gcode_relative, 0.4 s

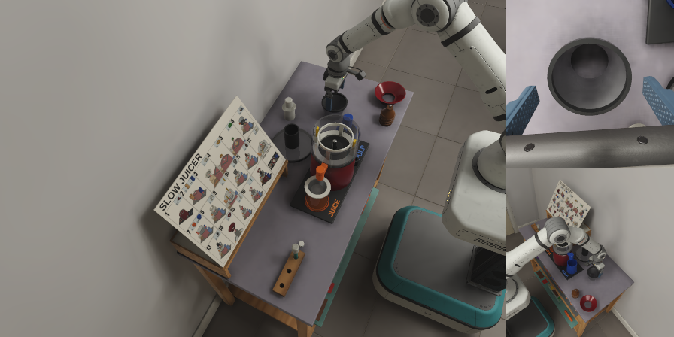R 623 -181 107, 0 0 -100, 4 100 0, 110. Camera 349 774 1177, 33 -43 -84, -89 -45 -12

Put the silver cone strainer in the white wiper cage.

G91 G1 X0.0 Y-0.5 Z-4.3
